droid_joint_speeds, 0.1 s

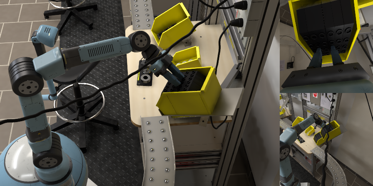R joints -54 -2 7 95 135 -56 -120, 576 425 450, 76 22 -62, -29 96 -1, 32. Camera 1177 -471 1579, -44 49 -75, 75 66 -1

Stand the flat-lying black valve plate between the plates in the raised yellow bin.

[-0.01, -0.08, 0.06, -0.06, 0.02, -0.11, 0.00, 0.23]
